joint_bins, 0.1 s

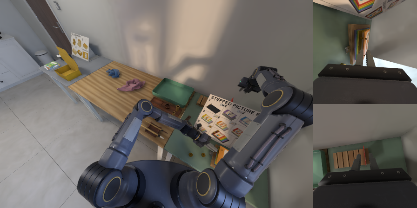R joints 19 38 -13 56 -15 47 8, 624 -557 1025, 42 -28 -86, -54 -84 2, 24. L joints -16 95 38 77 28 30 -31, 278 -346 827, -47 -82 -32, -15 -29 95, 9. Torso joints 509. Base. Head 4 50. Camera 51 3 1518, 64 5 -77, 7 -100 0

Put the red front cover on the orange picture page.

133 137 131 125 131 120 124 56 127 126 127 130 128 127 131 22 128 128 128 128 128 128
